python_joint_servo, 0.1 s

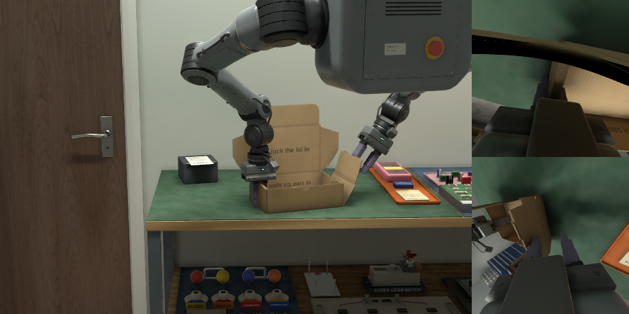R joints 67 52 -97 91 -43 13 127, 469 -188 103, 1 57 -82, -1 -82 -57, 40. L joints 70 22 -109 76 -59 -12 143, 475 139 15, 0 0 -100, -1 -100 0, 13. Torso joints 766. Base. Camera -1347 794 610, 93 -30 -23, -31 -95 0
right.servo_j([1.163, 0.904, -1.700, 1.591, -0.750, 0.234, 2.223])
right.gripper.move(0.040)
left.servo_j([1.221, 0.383, -1.909, 1.325, -1.035, -0.203, 2.498])
left.gripper.move(0.013)
torso.move(0.766)
base.move(0.000, 0.000, 0.000)

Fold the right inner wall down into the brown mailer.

right.servo_j([1.156, 0.847, -1.673, 1.619, -0.759, 0.174, 2.285])
right.gripper.move(0.058)
left.servo_j([1.216, 0.381, -1.911, 1.318, -1.030, -0.201, 2.495])
left.gripper.move(0.005)
